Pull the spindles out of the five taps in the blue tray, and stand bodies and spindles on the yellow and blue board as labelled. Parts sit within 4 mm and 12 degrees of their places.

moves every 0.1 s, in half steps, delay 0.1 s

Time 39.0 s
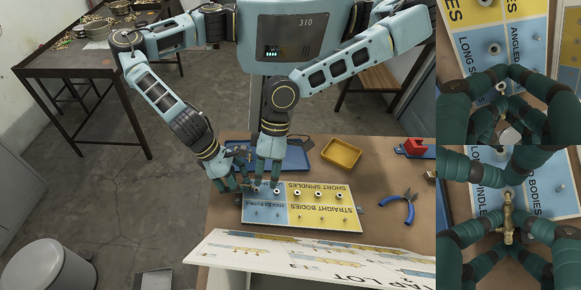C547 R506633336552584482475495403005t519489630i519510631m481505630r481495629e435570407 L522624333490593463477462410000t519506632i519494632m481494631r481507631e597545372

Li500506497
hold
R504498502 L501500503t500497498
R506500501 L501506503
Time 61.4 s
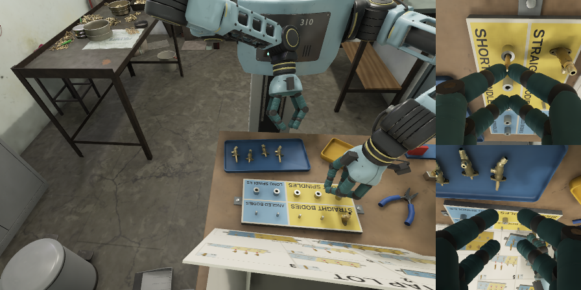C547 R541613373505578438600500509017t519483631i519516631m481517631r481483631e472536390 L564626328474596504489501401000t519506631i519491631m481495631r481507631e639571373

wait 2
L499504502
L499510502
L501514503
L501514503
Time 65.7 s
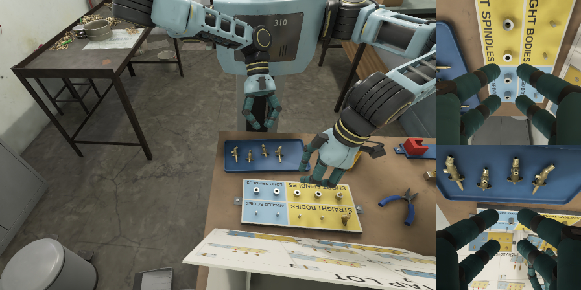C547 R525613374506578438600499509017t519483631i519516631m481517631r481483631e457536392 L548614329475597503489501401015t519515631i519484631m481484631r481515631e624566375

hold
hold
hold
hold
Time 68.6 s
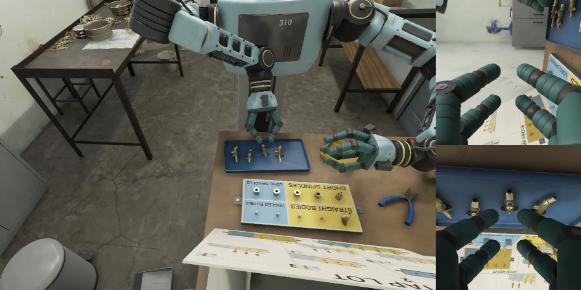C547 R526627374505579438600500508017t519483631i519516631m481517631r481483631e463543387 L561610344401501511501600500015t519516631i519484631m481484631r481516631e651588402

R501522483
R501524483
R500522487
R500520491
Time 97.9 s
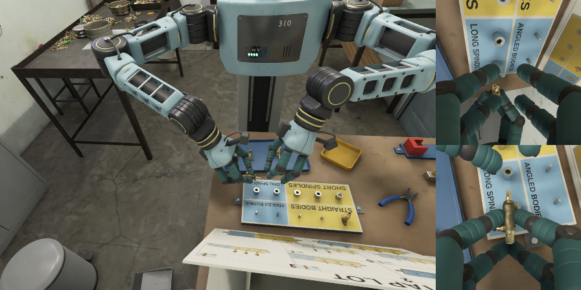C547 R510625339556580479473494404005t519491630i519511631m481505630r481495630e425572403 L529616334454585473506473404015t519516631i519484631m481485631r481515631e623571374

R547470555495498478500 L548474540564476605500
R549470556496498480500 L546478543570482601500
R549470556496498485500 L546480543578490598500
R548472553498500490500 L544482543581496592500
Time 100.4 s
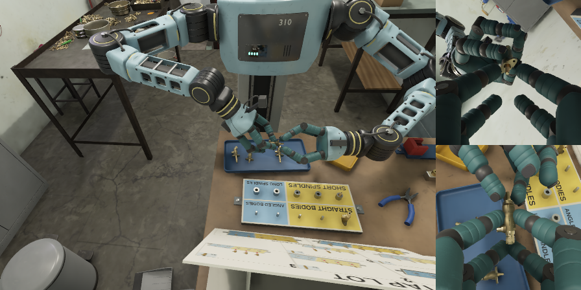C547 R525616356567571477473495404005t518490630i519511631m481505630r481495630e422571406 L536609350400502506497565424011t519513631i519486631m481487631r481513631e645599400

Lt500495500i500505500m500505500r500495500
Lt500495500i500505500m500505500r500495500
Lt500495500i500505500m500505500r500495500
Lt500499499i500502499m500501499r500499499
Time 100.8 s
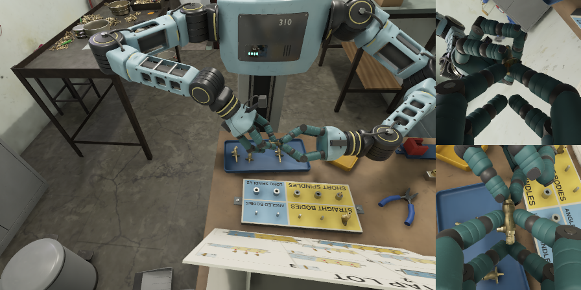C547 R525616356567571477473495404005t518490630i519511631m481505630r481495630e422571406 L536609350400502506497565424002t519508632i519491632m481492631r481507631e645599400

Lt500496497i500508496m500505497r500494497
Lt500492496i500513493m500510495r500489494
Lt500490495i500516492m500513493r500486493
hold
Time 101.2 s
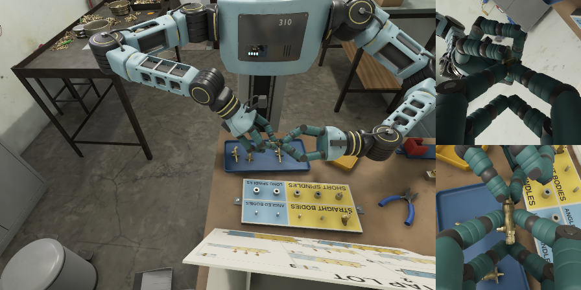C547 R525616356567571477473495404005t518490630i519511631m481505630r481495630e422571406 L536609350400502506497565424000t519508631i519492631m481494630r481505630e645599400

hold
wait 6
L499498502
hold
L497498501
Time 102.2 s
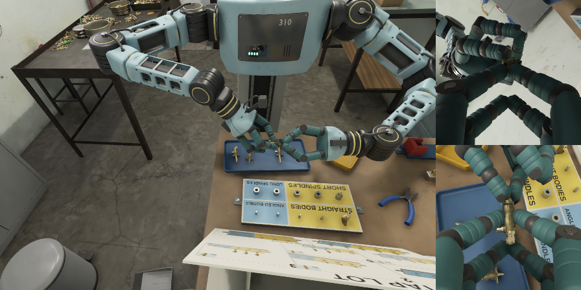C547 R525616356567571477473495404005t518490630i519511631m481505630r481495630e422571406 L536609350400502506497565424000t519507631i519492631m481494630r481505630e645599400

Rt501521489i499463473
hold
hold
Ri499463473 L503498503
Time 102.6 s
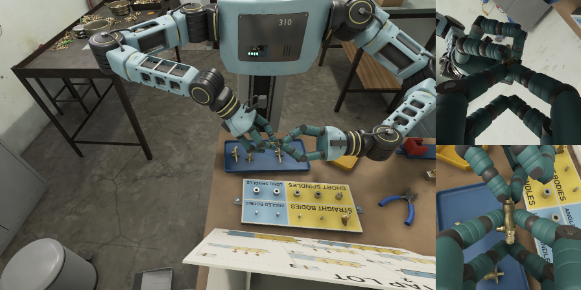C547 R525616356567571477473495404005t519490630i519511631m481505630r481495630e422571406 L536609350400502506497565424000t519507630i519492631m481494630r481505630e645599400

Ri499463473 L506498501
Ri499464473 L513496500
Ri499464473 L521494497
L524494496
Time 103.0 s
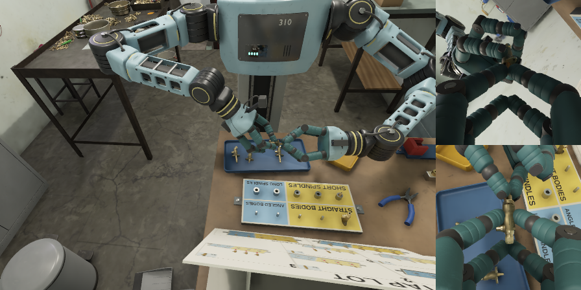C547 R525616356567571477473495404005t519490630i519511631m481505630r481495630e422571406 L537609350400502506497565424000t519507630i519492631m481494630r481505630e645599400

Ri499464474 L521494497
L516496499
hold
hold
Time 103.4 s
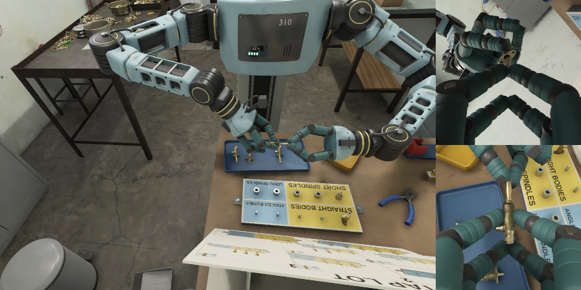C547 R525616356567571477473495404005t519490630i519511631m481505630r481495630e422571406 L540608349400502506497565424000t519507630i519492631m481494630r481505630e647598401

hold
L499498502
hold
L501498503
L511498501499500497500
R500498500497498501500 L525498498496500494500
R507498490483492508500 L545498492485502480500
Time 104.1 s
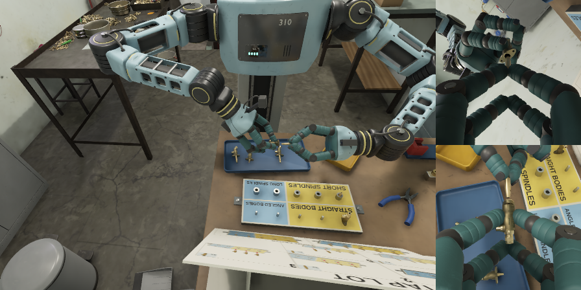C547 R525616356567571477473495404005t519490630i519511631m481505630r481495630e422571406 L541608349400502506497565424000t519507630i519492631m481494630r481505630e647598402

R514494475467484520500 L560500484475504464500
R526492455441472537500e541468455 L567502474464508448500
R534488436420462553500e556460442 L570504464459510437500
R540486424408454570500e576450432 L569506457457514431500
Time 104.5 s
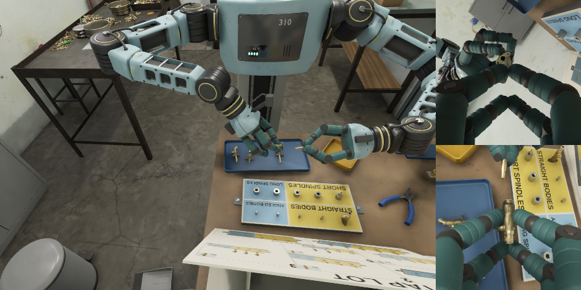C547 R527615351561573469484474405005t519490630i519511631m481505630r481495630e425569403 L550608346403522507506554416000t519507630i519492631m481494630r481505630e650591403

R542484418406450580500 L568506454458518430500
R543482416408448589500 L568506452459522428500
R544482415413448596500 L567506452459526428500
R545484417422450603500 L566506453461528427500t500492497
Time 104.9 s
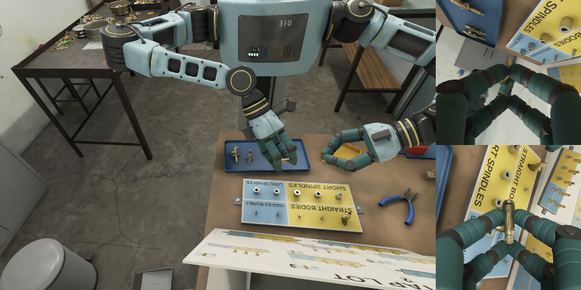C547 R534614338541574447528434430005t519490630i519511631m481505630r481495630e437561393 L561611339418557507513530405000t519507630i519492631m481494630r481505630e650584399

R547486418429452610500 L564508452466532427500
R553494423437456616500 L563508454468534426500
R561504429444458620500 L560508455472536427500
R570512435456464614500 L550506464478534437500
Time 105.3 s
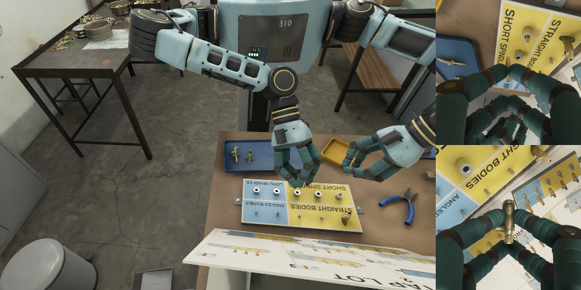C547 R541613324516567427579447468005t519490630i519511631m481505630r481495630e459552385 L572613331447584505503508400000t519507631i519492631m481494630r481505630e645580391

R571518442465472603500 L539504472483528450500
R564524452476482575500 L523502484491518467500
R552530464485488546500
R532538479 L500498500497504492500
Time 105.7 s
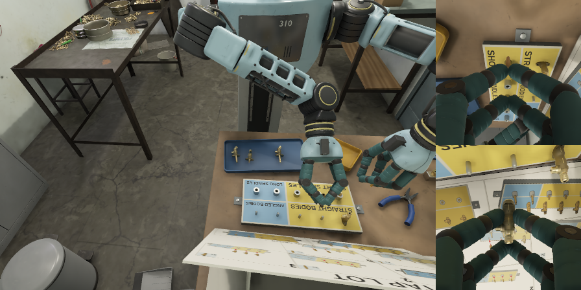C547 R551616314495555417599490488005t519490630i519511631m481505630r481495630e486551383 L579614326470595503490501400000t519507631i519492631m481494630r481505630e640576385

R515544492
R505544498 L497498503
R501536503
R501524503
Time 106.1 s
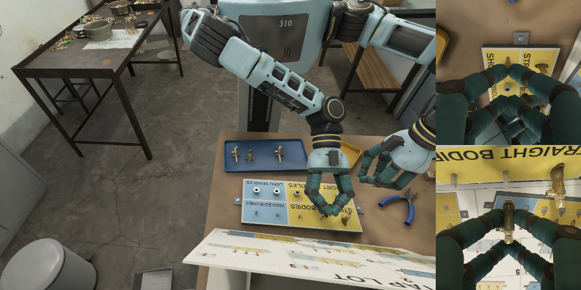C547 R554622312493553416599496490005t519490630i519511631m481505630r481495630e494556383 L579614326472596503489500401000t519507631i519492631m481494630r481505630e639576385

hold
hold
hold
hold
hold
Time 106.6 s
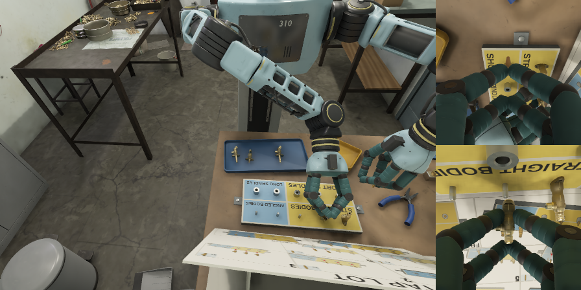C547 R554625312494553416599496490005t519490630i519511631m481505630r481495630e495558383 L579614326472596503489500401000t519507631i519492631m481494630r481505630e639576385

hold
R497498503 L497498503
R494498504
hold
R495498502
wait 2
R499500502499500502500
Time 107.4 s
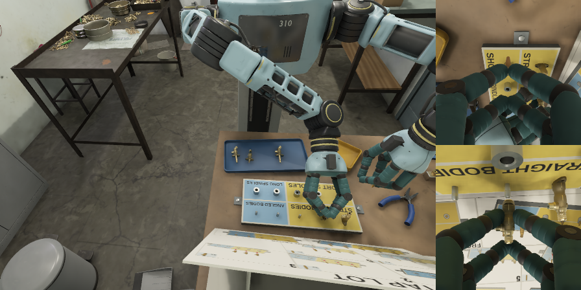C547 R554625312494553416599496490005t519490630i519511631m481505630r481495630e494558383 L579614326472596503489500401000t519507631i519492631m481494630r481505630e639576385

R499502502497502505500
R500504504496502509500e513518500
R500506504496502509500
R500508504e502526496
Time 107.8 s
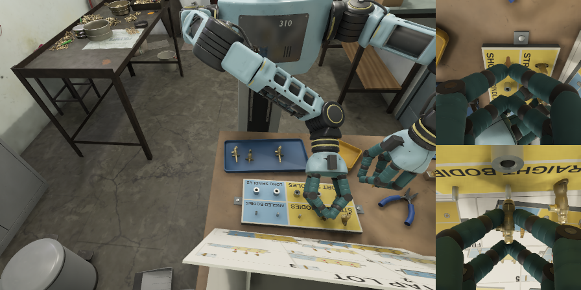C547 R554625312491552415599499489005t519490630i519511631m481505630r481495630e495559383 L579614326472596503489500401000t519507631i519492631m481494630r481505630e639576385

R498508504
R497508503
R497510501
R499512502
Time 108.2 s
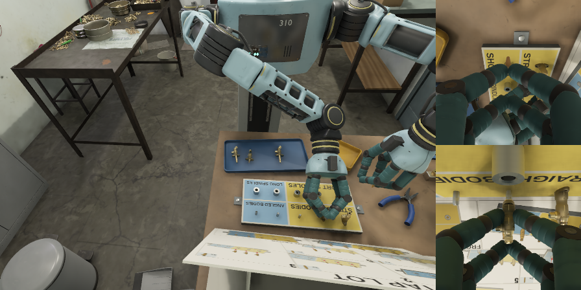C547 R554627312490551415599500489005t519490630i519511631m481505630r481495630e496562383 L579614326472596503489500401000t519507631i519492631m481494630r481505630e639575385

R499512502
R498510504
hold
hold
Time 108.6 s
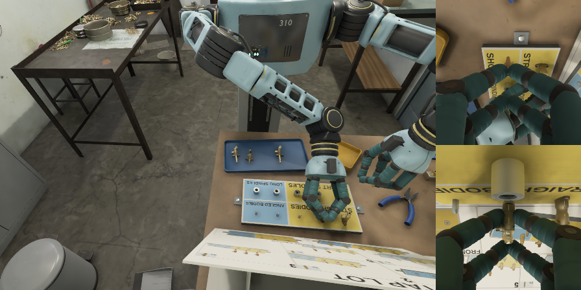C547 R554629312490551415599501489005t519490630i519511631m481505630r481495630e496563383 L579614326472596503489500401000t519507631i519492631m481494630r481505630e639575385

R499500502
R499500502
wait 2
Rt500517492i500471482m500476484r500524484
Rt500506498i500489496m500491496r500509496
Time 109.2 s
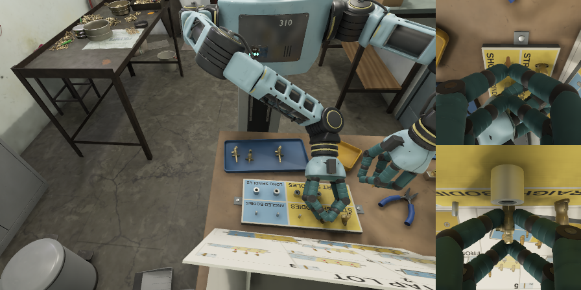C547 R554629312490551415599501489005t519490630i519511631m481505630r481495630e496564383 L579614326472596503489500401000t519507631i519492631m481494630r481505630e639575385

Rt500499500i500501500m500501500r500499500
Rt500497500i500503500m500503500r500497500
Rt500495500i500505500m500505500r500495500
Rt500486499i500514499m500516500r500485500
